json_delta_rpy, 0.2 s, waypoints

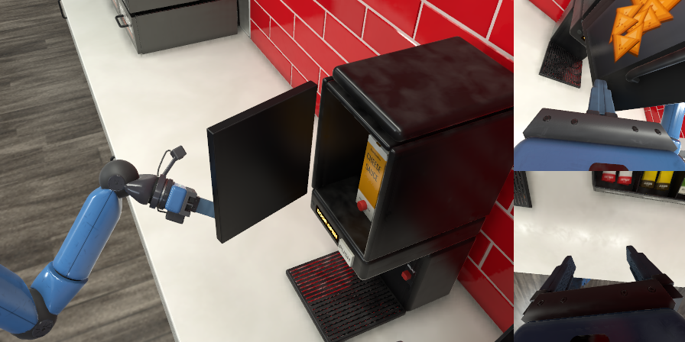R 679 -216 1145, 6 0 -100, 30 -95 2, 94. L 578 241 1244, 81 -45 -37, -13 -76 64, 0. Camera 370 -398 2008, 29 66 -69, 92 -40 0

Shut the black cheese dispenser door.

{"right": {"position": {"x": 0.5, "y": 0.8, "z": -0.2}}, "left": {"position": {"x": 33.2, "y": -75.6, "z": 0.0}, "rotation": {"roll": 3.0, "pitch": -1.8, "yaw": -1.0}}}
